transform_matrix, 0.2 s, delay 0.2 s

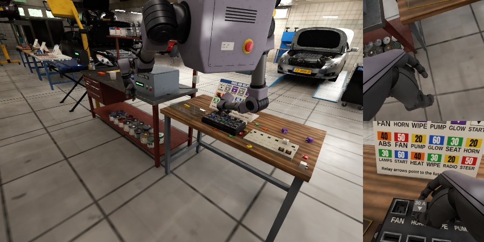R 437 -425 71, 49 16 -85, 18 -98 -8, 12, tips 14 27 124, 22 63 125, 5 45 63, -12 43 56, -28 40 51. L 599 258 217, -46 34 -82, -51 65 56, 24, tips 15 -20 124, 23 -73 125, 5 -44 74, -11 -40 66, -27 -38 59. Base. Camera -567 431 631, 80 -40 -46, -43 -90 4
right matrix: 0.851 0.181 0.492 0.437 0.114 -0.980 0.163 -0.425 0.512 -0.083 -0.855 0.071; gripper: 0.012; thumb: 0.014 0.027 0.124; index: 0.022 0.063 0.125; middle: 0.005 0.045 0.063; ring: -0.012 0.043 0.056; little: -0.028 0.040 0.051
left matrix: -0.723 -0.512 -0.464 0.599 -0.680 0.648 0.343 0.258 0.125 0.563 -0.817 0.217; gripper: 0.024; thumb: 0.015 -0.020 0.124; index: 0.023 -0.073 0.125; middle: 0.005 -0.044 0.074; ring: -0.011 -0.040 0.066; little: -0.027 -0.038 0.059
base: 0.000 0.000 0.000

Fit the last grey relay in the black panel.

right matrix: 0.855 0.178 0.487 0.435 0.112 -0.980 0.163 -0.424 0.506 -0.085 -0.858 0.073; gripper: 0.014; thumb: 0.014 0.026 0.124; index: 0.022 0.064 0.125; middle: 0.005 0.044 0.063; little: -0.027 0.040 0.051
left matrix: -0.723 -0.512 -0.464 0.598 -0.680 0.648 0.344 0.259 0.125 0.564 -0.816 0.217; thumb: 0.014 -0.019 0.124; middle: 0.005 -0.044 0.075; ring: -0.011 -0.040 0.067
